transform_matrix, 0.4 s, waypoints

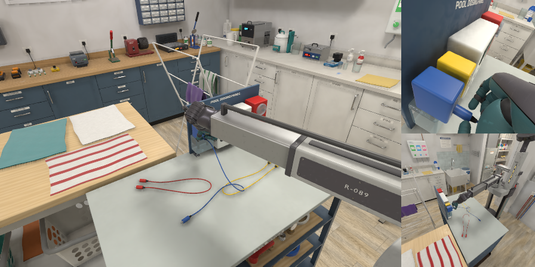R 846 114 133, 33 13 -93, 8 -99 -11, 5, tips 18 30 105, 18 66 105, 6 34 80, -8 30 71, -18 30 64. Base. Camera 87 557 708, 74 -41 -53, -51 -86 -4
matrix: 0.939 0.078 0.335 0.846 0.036 -0.991 0.129 0.114 0.342 -0.109 -0.933 0.133; gripper: 0.005; thumb: 0.018 0.030 0.105; index: 0.018 0.066 0.105; middle: 0.006 0.034 0.080; ring: -0.008 0.030 0.071; little: -0.018 0.030 0.064
base: 0.000 0.000 0.000

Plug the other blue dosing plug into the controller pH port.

matrix: 0.918 0.244 0.312 0.770 0.197 -0.965 0.174 0.134 0.343 -0.098 -0.934 0.155; gripper: 0.006; thumb: 0.018 0.029 0.104; middle: 0.007 0.035 0.085; ring: -0.009 0.031 0.078; little: -0.018 0.032 0.070
